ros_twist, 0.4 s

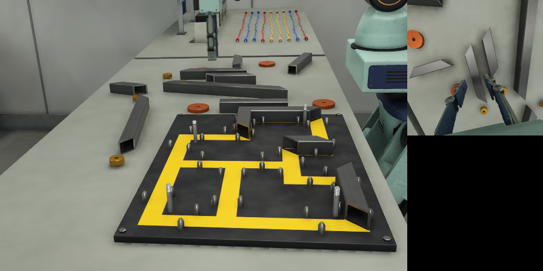R 491 -169 935, -1 1 -100, 0 100 1, 49. Base. Camera 324 1313 1251, 13 -92 -37, -99 -12 -5

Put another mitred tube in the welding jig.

twist: {linear: {x: 0.001, y: 0.004, z: -0.044}, angular: {x: 0.00, y: -0.02, z: 0.00}}
gripper: {position: 0.049}
cmd_vel: {linear: {x: 0.000, y: 0.000}, angular: {z: 0.000}}
